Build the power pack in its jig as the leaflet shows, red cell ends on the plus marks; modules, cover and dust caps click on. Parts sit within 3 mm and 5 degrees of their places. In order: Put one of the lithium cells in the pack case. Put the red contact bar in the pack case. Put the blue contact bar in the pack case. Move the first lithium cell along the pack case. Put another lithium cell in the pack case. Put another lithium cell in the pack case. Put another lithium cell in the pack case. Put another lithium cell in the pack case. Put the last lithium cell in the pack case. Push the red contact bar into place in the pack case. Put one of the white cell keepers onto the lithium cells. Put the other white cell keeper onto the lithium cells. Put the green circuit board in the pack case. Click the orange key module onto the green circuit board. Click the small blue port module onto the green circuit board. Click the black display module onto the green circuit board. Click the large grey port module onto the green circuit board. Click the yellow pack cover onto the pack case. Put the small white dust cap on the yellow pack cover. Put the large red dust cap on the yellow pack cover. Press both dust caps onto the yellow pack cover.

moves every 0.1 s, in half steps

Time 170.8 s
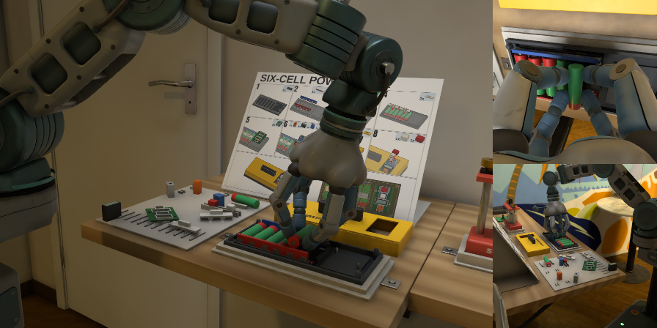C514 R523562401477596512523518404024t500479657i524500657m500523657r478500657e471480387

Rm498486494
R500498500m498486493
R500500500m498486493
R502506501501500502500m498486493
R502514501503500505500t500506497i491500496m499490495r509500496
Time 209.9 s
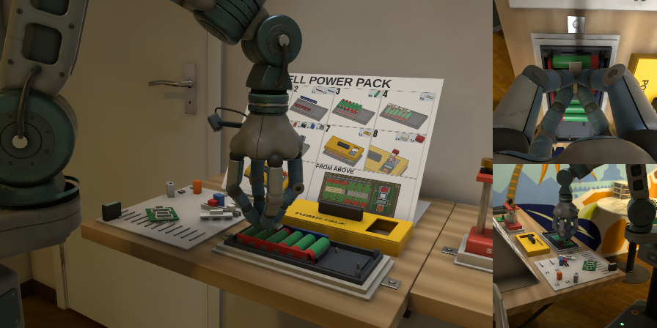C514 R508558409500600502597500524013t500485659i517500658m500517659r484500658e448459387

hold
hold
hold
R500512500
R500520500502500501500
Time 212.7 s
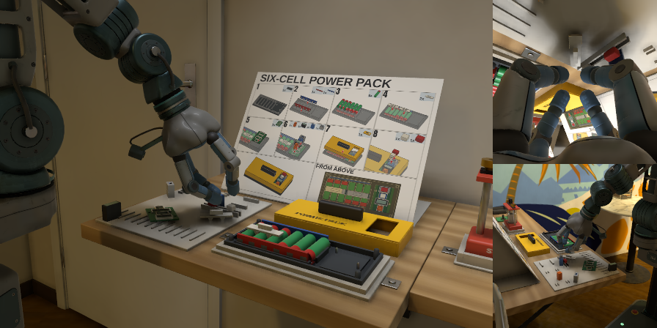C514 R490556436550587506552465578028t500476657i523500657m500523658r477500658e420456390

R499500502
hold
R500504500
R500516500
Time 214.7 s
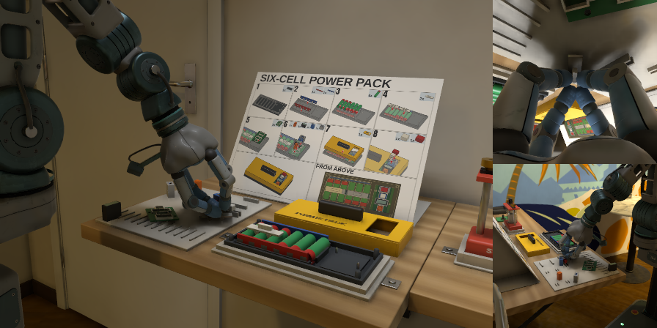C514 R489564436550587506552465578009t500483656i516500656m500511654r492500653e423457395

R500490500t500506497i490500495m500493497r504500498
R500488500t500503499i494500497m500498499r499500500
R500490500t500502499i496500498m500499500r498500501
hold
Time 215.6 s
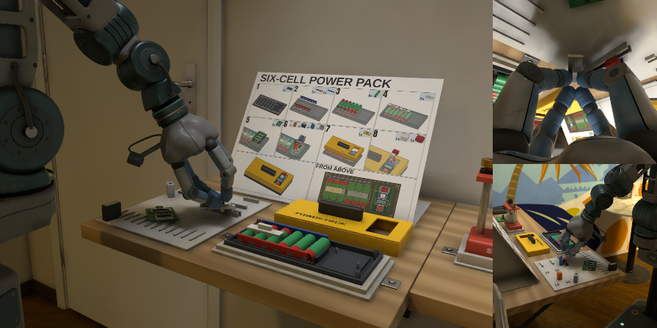C514 R489558435550587506552465578011t500482656i516500656m500513656r489500655e420456391

R533464468500518500500
R548476452500526500500
R560488439498532499500
R569496431498538499500
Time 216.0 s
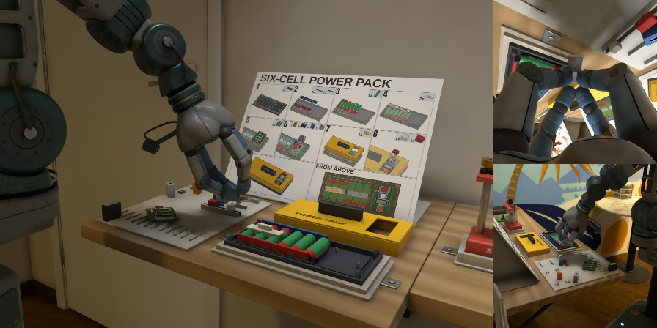C514 R499553426550587497565465567011t500482656i516500656m500513656r489500655e422456390

R572500428498540499500
R569500431498536499500
R563500436500534500500
R557500444501530498500
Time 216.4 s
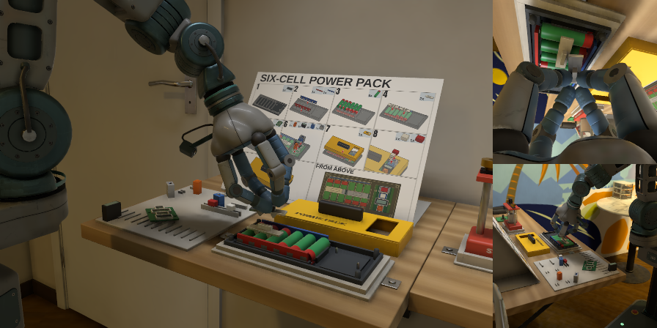C514 R513553411547587483581466547011t500482656i516500656m500513656r489500655e432457393

R551502451499528498500
R542506458498522499500
R533512466498518499500
R522516475501512498500
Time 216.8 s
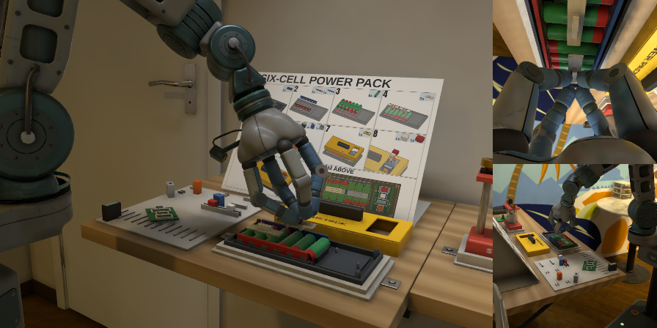C514 R522554402544586475587466534011t500482656i516500656m500513656r489500655e441458395

R512518487501506498500
R506512495500504500500
hold
hold
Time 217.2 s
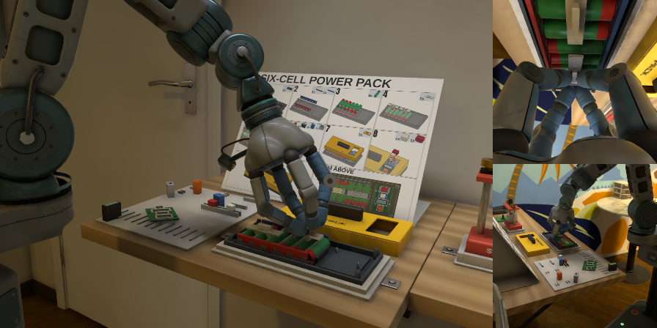C514 R525557399542586473589465530011t500482656i516500656m500513656r489500655e444459396

hold
R498512499500496500500
R498520499500494500500
R500514500t500502500i498500499m500500499r498500501
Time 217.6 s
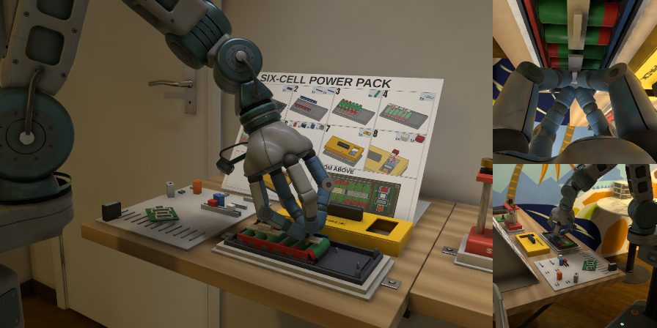C514 R524558400543586474589465531011t500482656i516500656m500513656r489500655e445459396

Rt500498501i503500500m500506501r492500502
R502500501t500496501i506500501m500509502r489500503
Rt500493501i508500501m500510502r489500502
R502500499t500495500
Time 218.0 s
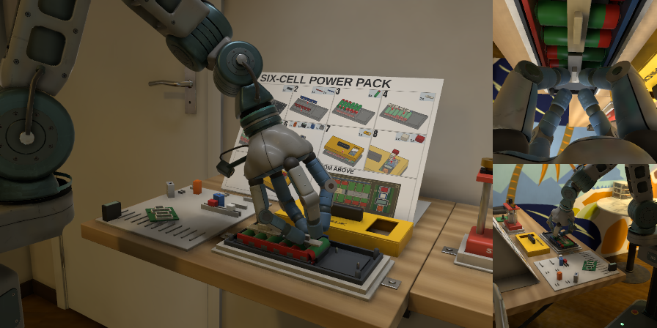C514 R525560399543586474588465532023t500478657i521500657m500521657r479500657e445460396

R502498499t500496500i505500500m500505500r495500500
Rt500496500i504500500m500503500
Rt500498500
hold
Ri502500501
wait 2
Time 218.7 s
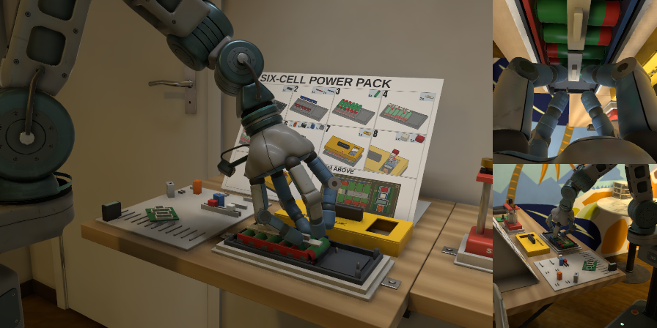C514 R525559399543586474588465532032t500474657i525500657m500525657r474500657e445459396

R485490508501500502500
R469482520505500506500i502500501
R446480534507500511500i501500500
R428488545508500515500i499500500
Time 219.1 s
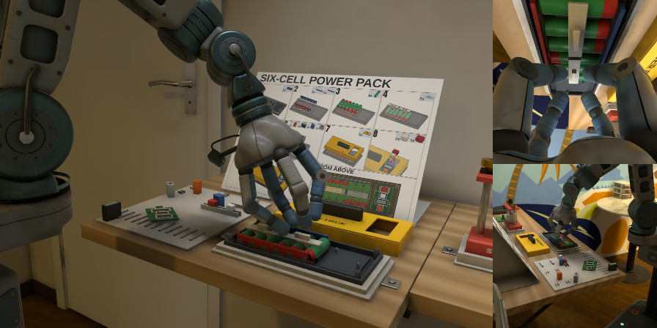C514 R518557403540589477590468531032t500474657i527500658m500526657r474500657e440458394

R415494554509498519500i499500500
R407498558510498522500
R405500559512500522500
R404500561512498522500
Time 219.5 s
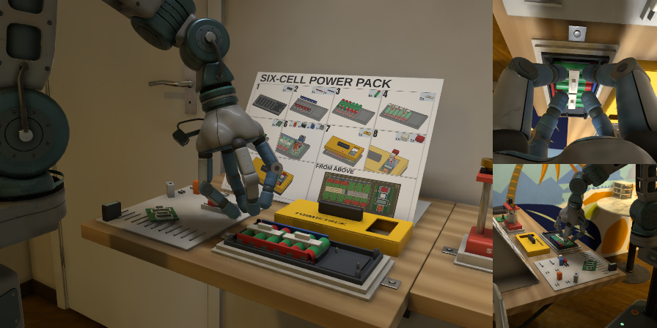C514 R499556415527595484593478530032t500474657i526500658m500526657r474500657e430457394

R402500560510496522500
R404500561510496524500
R407500559510498524500
R412500555510498522500
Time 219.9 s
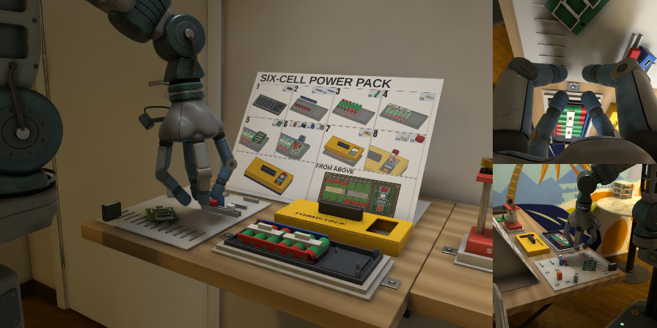C514 R478556428512599491595491531032t500474657i526500658m500526657r474500657e423457393

R423502548509496519500
R433504540507496517500
R450510533506498514500
R466512523505498510500
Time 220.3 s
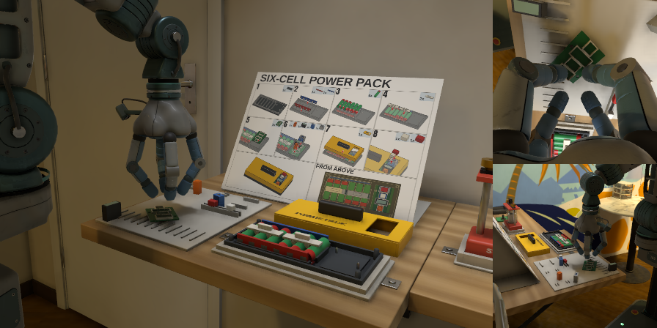C514 R464557437501600496594500533032t500474657i526500658m500526657r474500657e420456394

R482508511502498507500
R493504504
hold
hold
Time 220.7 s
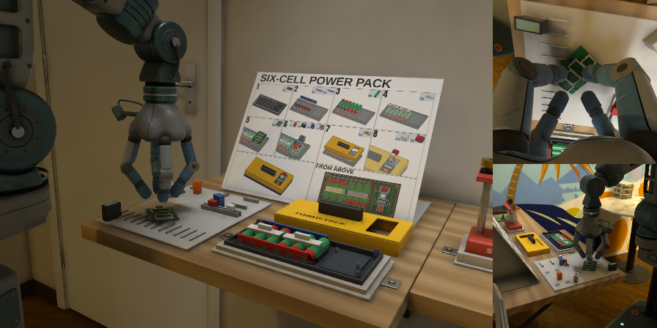C514 R461558438498600497594503534032t500474657i526500658m500526657r474500657e420457395

R502516501
R502534501
R500536500
R500528500
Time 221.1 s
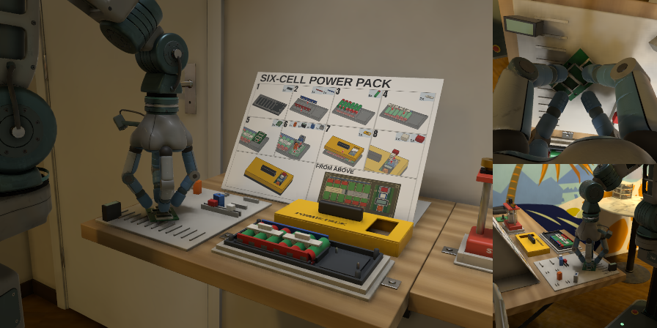C514 R462563438498600496594503534032t500474657i526500658m500526657r474500657e423457397

hold
R500506500
hold
Rt500504500i495500500m500495500r505500500
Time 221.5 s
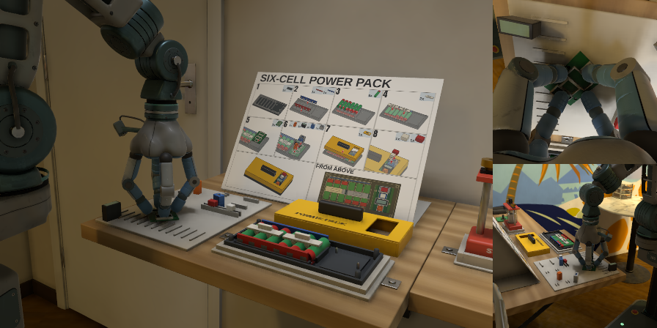C514 R461566438498600497594503534032t500474657i526500658m500526657r474500657e423457398

hold
Rt500504500i494500500m500495500r499500500
R500500500t500504500i500500499m500495500r498500500
Rt500504500i501500499m500495500
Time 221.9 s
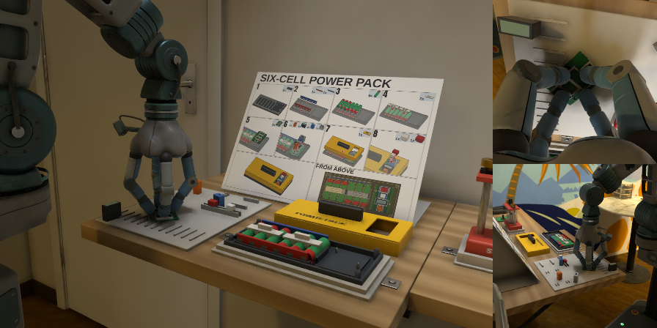C514 R461565439498600497594503534022t500479657i523500658m500520658r475500658e423457398

Rt500505500m500495500
Rt500505500m500494500
Rt500505500m500497500
Rt500502499i496500499m500495498r505500499
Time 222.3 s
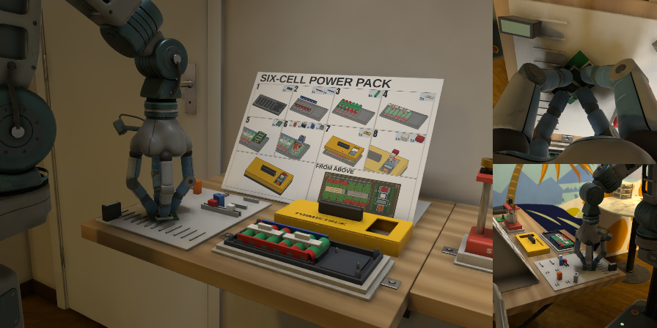C514 R462565438498600497594503534015t500483658i524500657m500517659r475500658e423457398

Rt500506496i489500496m500488494r512500495
Rt500510493i483500492m500482489r517500492
Rt500512493i485500492m500481488r515500492
Ri492500495m500481489
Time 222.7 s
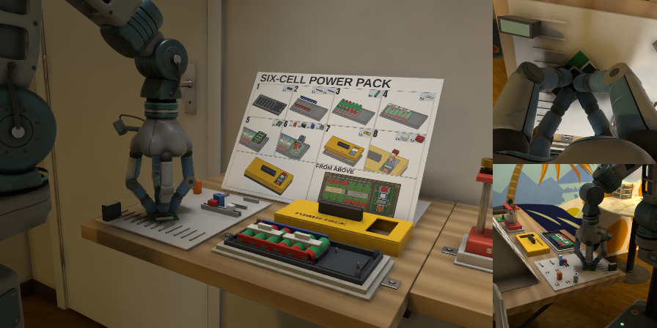C514 R462565438498600497594503534016t500482657i509500651m500517658r489500652e423457398

Ri497500499r504500498
Ri499500500
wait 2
R500500500
R500496500
R500490500
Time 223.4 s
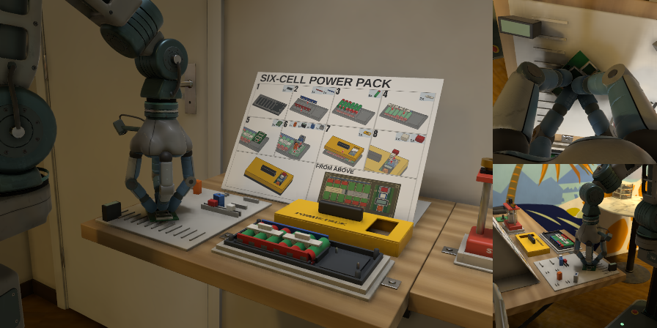C514 R462565438498600497594503534016t500482657i508500650m500517658r491500651e423457398

R500488500
R500492500
hold
hold
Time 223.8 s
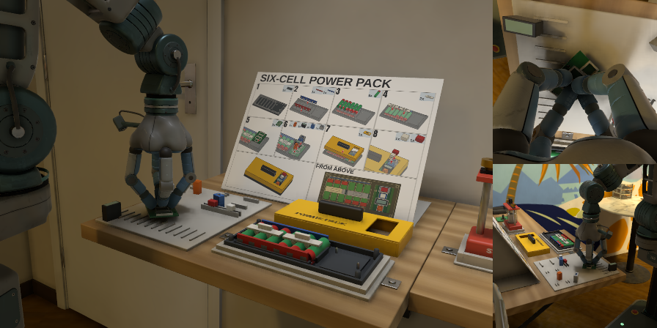C514 R462563438498600497594503534016t500482657i508500650m500517658r491500651e422457397

R503484497500498500500
R508470494500492500500
R523462486500480500500
R539464476500468500500
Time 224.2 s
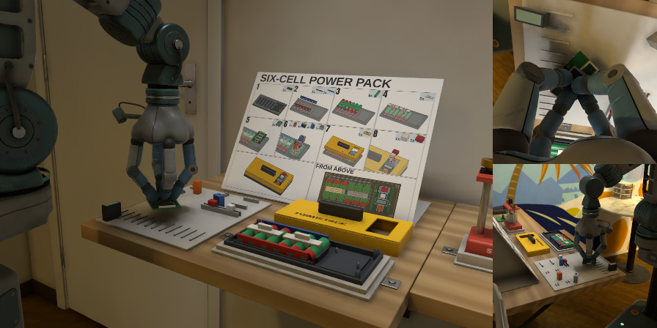C514 R464558437499600497591503541016t500482657i508500650m500517658r491500651e421457394

R559472464500454500500
R570482454500442500500
R578492450500434500500
R580498449500430500500
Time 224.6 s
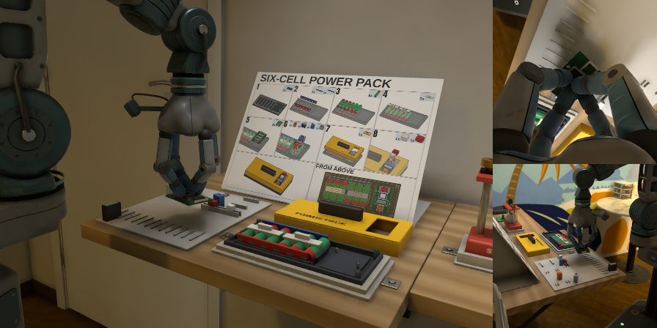C514 R478554428500600497568502573016t500482657i508500650m500517658r491500651e428456389

R583500448502430501500
R583500448502430501500
R583500448501430498500
R581500447501430498500
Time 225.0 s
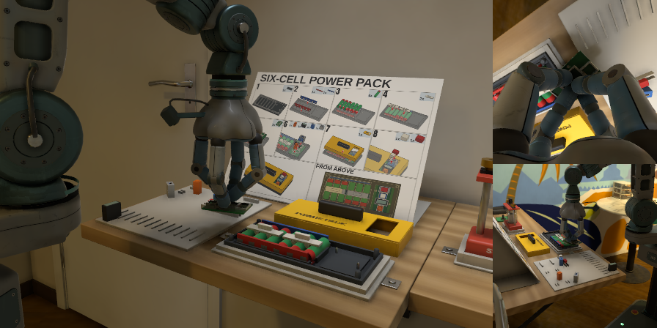C514 R495554417501600498523502597016t500482657i508500650m500517658r491500651e440457385

R581500447502430501500
R581500447502430501500
R580500449500430500500
R580500449501430498500
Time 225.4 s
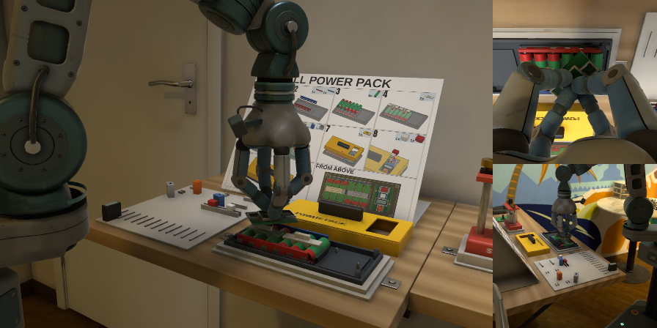C514 R513554406501600499472501596016t500482657i508500650m500517658r491500651e453458380

R578500450502434499500
R573502453502438501500
R565504459500444500500
R557508465500452500500
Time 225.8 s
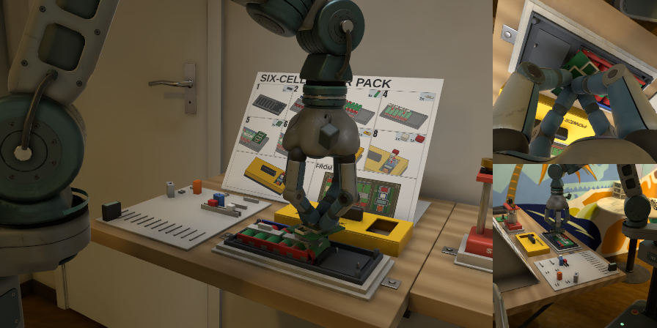C514 R528554397500600500432500573016t500482657i508500650m500517658r491500651e465462375

R547514470501460498500
R537520476501468498500
R523522486500480500500
R512522493500490500500
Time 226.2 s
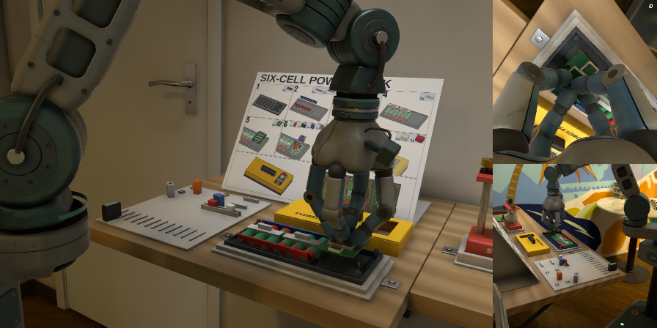C514 R536558391499600500417499555016t500482657i508500650m500517658r491500651e473465372

R505514497501496498500
hold
hold
R500508500
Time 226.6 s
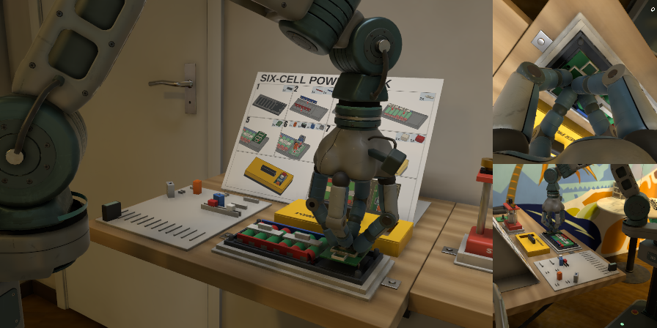C514 R537560391500600501416500554016t500482657i508500650m500517658r491500651e474465372

R500516500
R500518500
R500514500
hold
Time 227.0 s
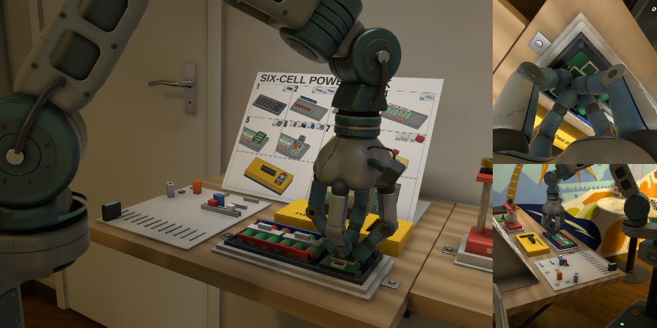C514 R537563391500600501416500554016t500482657i508500650m500517658r491500651e475466373

hold
hold
Rt500511495i501500500m500483491r501500500
Rt500504497i506500503m500492495r495500503
Rt500497500i513500506m500503499r488500506
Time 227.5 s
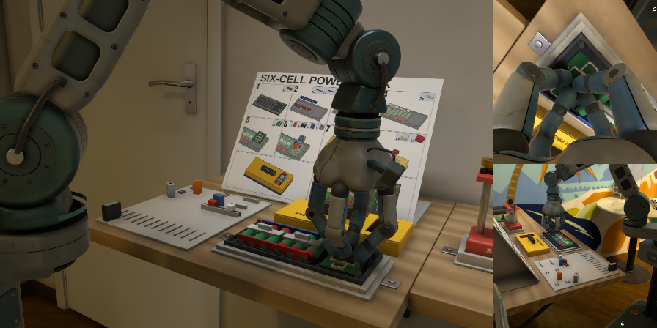C514 R537563391500600501416500554016t500482656i511500652m500517657r489500652e475466373

Rt500494501i514500506m500506500r486500506
Rt500494501m500507500r490500504
Rt500497501m500505501
Ri502500501
hold
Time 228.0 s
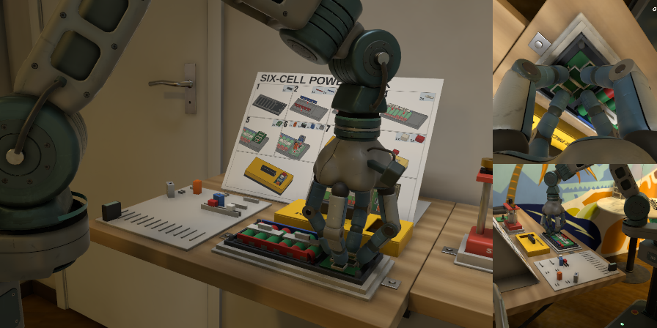C514 R537563391500600501416500554028t500476658i523500657m500524658r477500657e475466373

hold
R493480508500502500500
R483462522502504501500t500496500i505500500m500504500r495500500
R465460548504510501500
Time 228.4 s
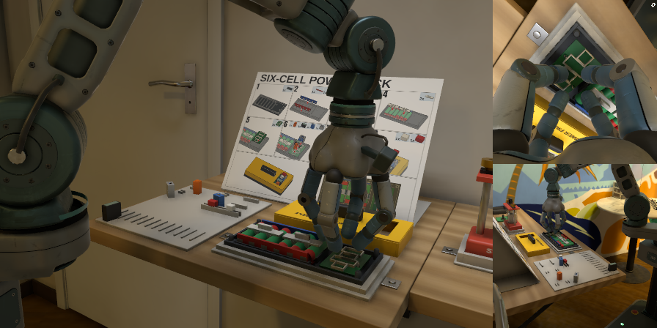C514 R535558394500600502417499556032t500474658i526500657m500526658r474500657e472465373

R449470572506516502500
R437484592506518502500i501500500
R431494598508518502500
R428500599508520502500
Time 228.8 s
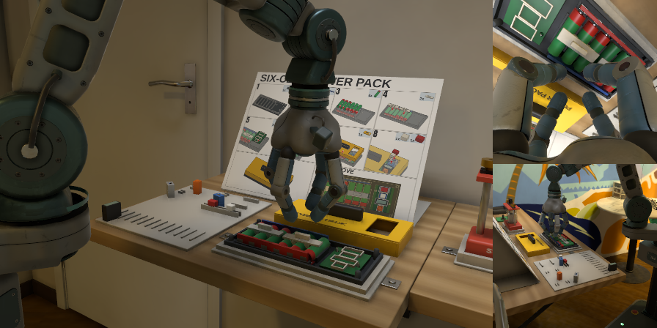C514 R521555414500600507425496566036t500472658i528500657m500528658r472500657e463461379

R428500599508520500500
R427498601508520500500
R430498600508520500500
R430500600508520500500
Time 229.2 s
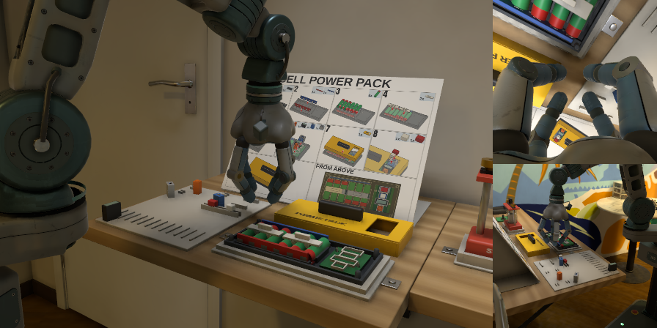C514 R506555435501599512436492577036t500472658i528500657m500528658r472500657e454460387

R427500601509520498500
R427500601509520498500
R428500599509518498500
R431500598509518498500
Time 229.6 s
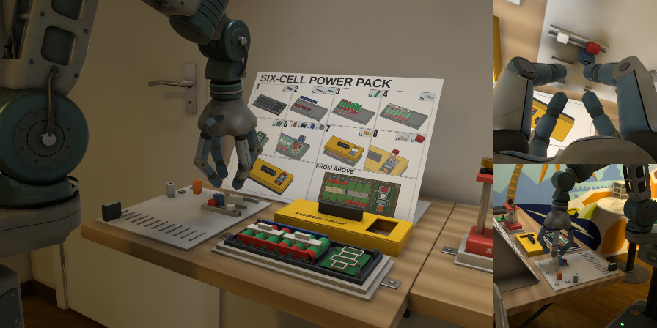C514 R492555454504598517446488584036t500472658i528500657m500528658r472500657e446459395

R432500594509518498500
R439500584507516498500
R449500572507514498500
R462500555505512497500
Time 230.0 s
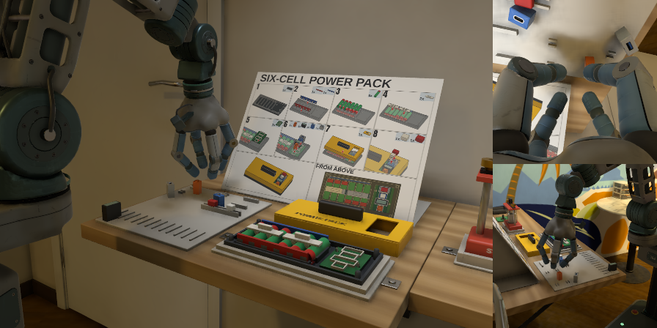C514 R478555474508597521458484589036t500472658i528500657m500528658r472500657e440460404

R471500541504508499500
R485500523
hold
hold
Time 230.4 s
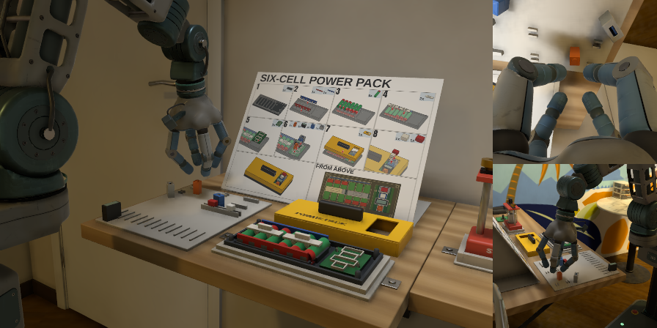C514 R476555478509597522460483590036t500472658i528500657m500528658r472500657e438460407

hold
hold
R500516500
R498532499
R498536499
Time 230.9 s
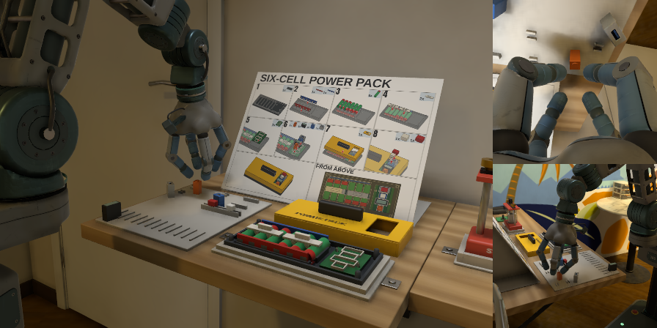C514 R476558478509597522460483590036t500472658i528500657m500528658r472500657e438461408

R499528498500498500500t500504500i496500500m500496500r504500500
R499514498t500504498i495500498m500495498r504500498
R499506496t500505500i496500500m500495500r504500500
R497502495t500505500i496500500m500495500r504500500
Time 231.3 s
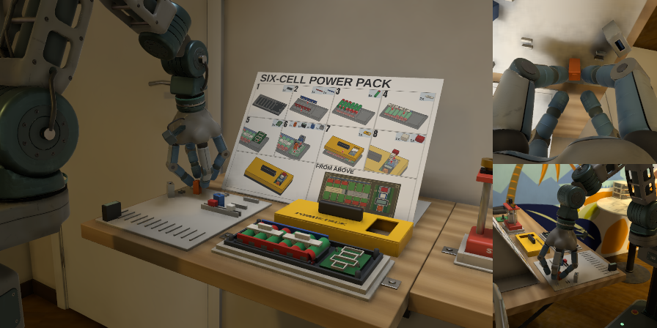C514 R475563477509597523459483590028t500477657i524500656m500524657r475500656e439462409

R498502493i497500501
Rt500501500r504500500
Rt500502499i497500498m500497498r502500499
Rt500505497i492500496m500493496r506500497
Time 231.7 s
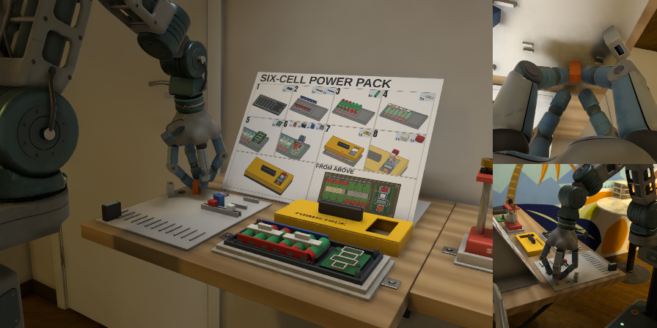C514 R475563476509597523459483590021t500479657i522500657m500520657r479500657e439461408

Rt500507496i489500494m500490495r509500495
hold
Rt500506498r505500498
Ri490500496
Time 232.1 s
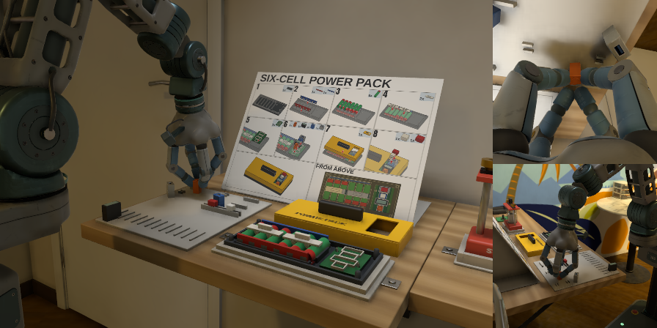C514 R475563476509597523459483590011t500481656i520500656m500511653r487500653e439461409

Rr501500500
hold
hold
R503482497
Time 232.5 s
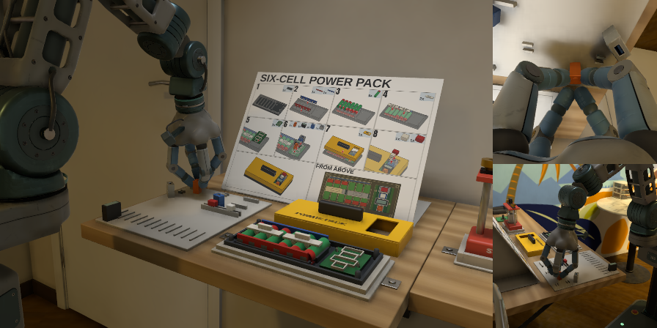C514 R475563476509597523459483590011t500481657i521500656m500511653r487500653e439461409

R507464492
R516456474500502500500
R530458455500504500500
R546470432500504500500
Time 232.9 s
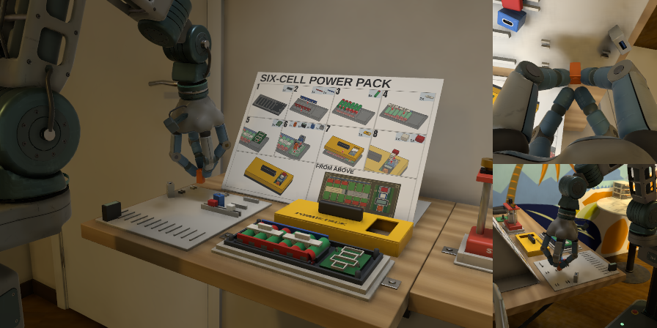C514 R478555471509597523460483590011t500481657i521500656m500511653r487500653e438459402

R557482417498506501500
R561494408498506501500
R564498407499506502500
R564500405500506500500
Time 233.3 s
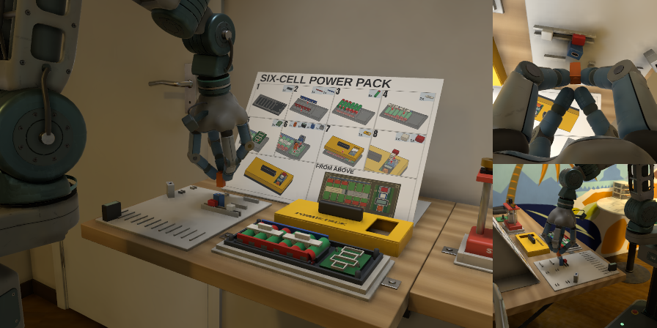C514 R491552453510597522464483592011t500481657i521500656m500511653r487500653e441458391

R564500405498506499500
R564500405498506501500
R564498405498506501500
R564500405498506499500
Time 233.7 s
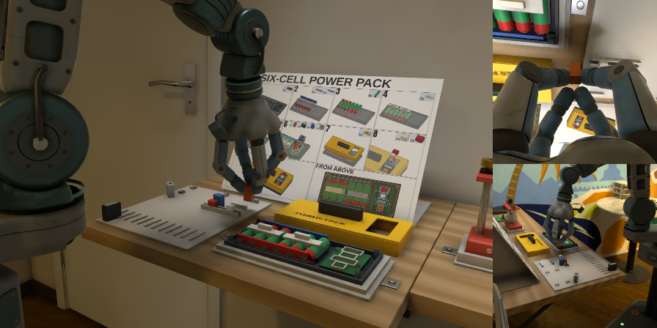C514 R503552435510597521468484593011t500481657i521500656m500511653r487500653e445457382

R564500407498506499500
R564500405498506499500
R564500405500506500500
R561500408500506500500
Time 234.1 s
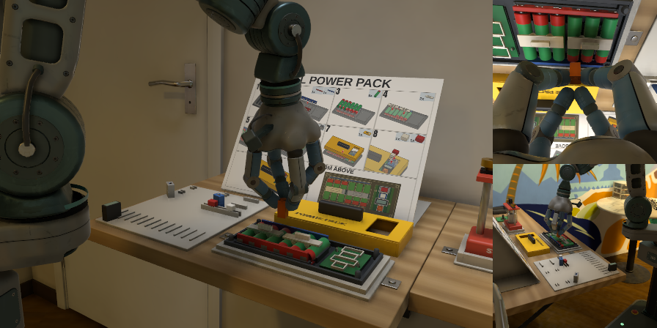C514 R519552412511597520472484595011t500481657i521500656m500511653r487500653e452458374

R558500411498506499500
R553504422498506499500
R546508432
R538514445500504500500
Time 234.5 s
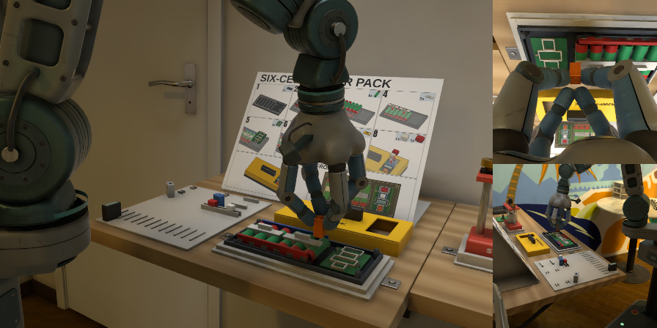C514 R530553395512598519475485596011t500481657i521500656m500511653r487500653e459459368

R530518455500504500500
R519522470
R511522485t500505498i489501495
R504516493
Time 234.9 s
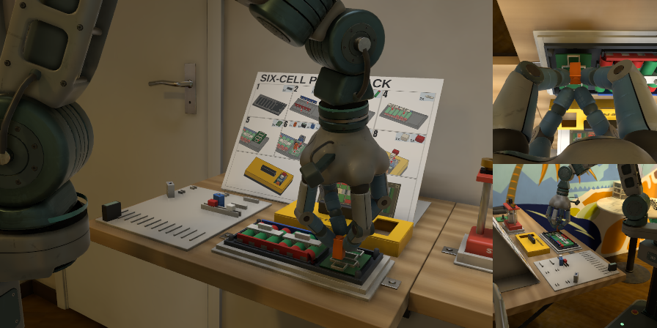C514 R535557388512598519477484596011t500481657i521500656m500511653r487500653e465461366

hold
hold
hold
R503502505489502507500
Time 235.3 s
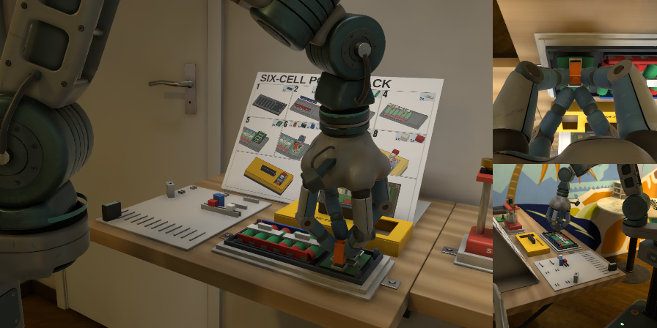C514 R535558388512598518478485596011t500481657i520500656m500511653r487500653e465461365

R505506506479502514500
R502508507484500512500
R499508504
R499504502
